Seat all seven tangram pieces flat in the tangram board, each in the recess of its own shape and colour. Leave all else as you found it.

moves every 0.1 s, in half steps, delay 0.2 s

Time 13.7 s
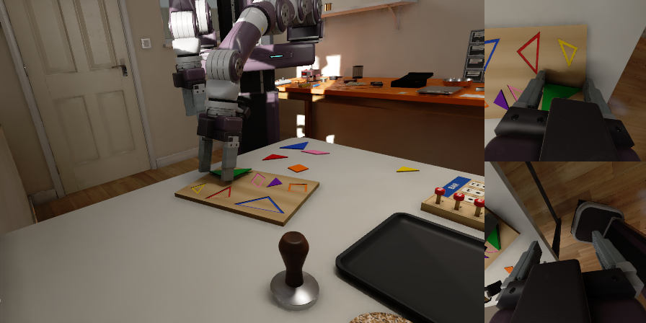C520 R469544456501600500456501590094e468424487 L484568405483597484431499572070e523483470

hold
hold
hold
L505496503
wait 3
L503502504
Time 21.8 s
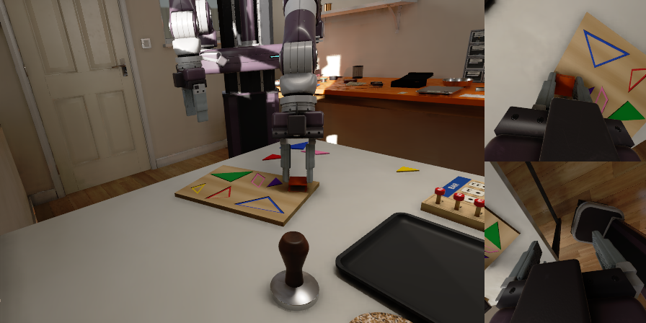C520 R470544456501600500456501590094e468424487 L526566386494595470403501524034e543477463

L496512503
L496512503499500502500
L499508502
hold
L501502503
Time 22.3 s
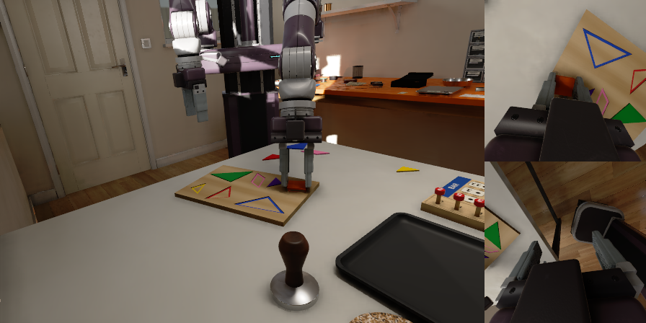C520 R470544456501600500456501590094e468424487 L525569386493595470403500524034e543481463

hold
L501498503
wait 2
L501498503500500500510
L501498503500500500504
L503498504
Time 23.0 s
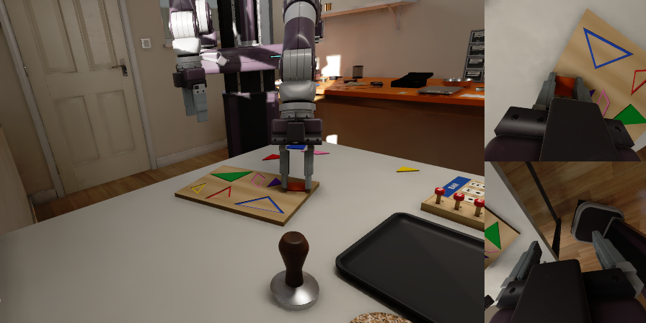C520 R470544456501600500456501590094e468424487 L525569386493595470403500524039e543482463

L505498503
hold
L506498501
L504496502
L501496503
